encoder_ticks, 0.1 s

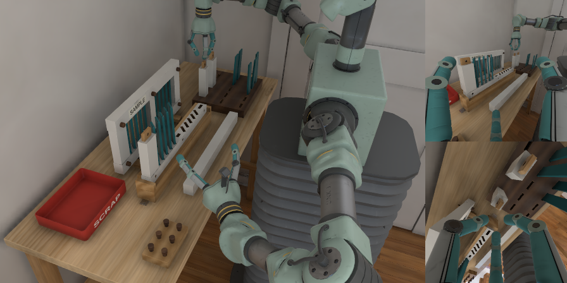R joints 109 56 -99 84 -120 119 -9, 521 -394 201, 0 1 -100, -100 5 0, 31, tips 0 -24 146, 21 12 146, -20 11 146. L joints 58 99 -101 138 -126 -41 -36, 320 235 197, 56 -83 6, -74 -46 50, 142, tips 0 82 147, 71 -41 147, -71 -41 147. Torso joints 342. Base. Camera 124 945 847, 20 -76 -61, -96 -27 2
3284,2681,918,3006,682,3402,1945,31,0,-24,146,21,12,146,-20,11,146,2703,3177,900,3619,613,1577,1634,142,0,82,147,71,-41,147,-71,-41,147,342,0,0,2048

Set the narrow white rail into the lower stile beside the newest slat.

3261,2700,912,2988,671,3380,1950,31,0,-24,146,21,12,146,-19,12,146,2703,3176,900,3618,613,1577,1635,142,0,82,147,71,-41,147,-71,-41,147,342,0,0,2048
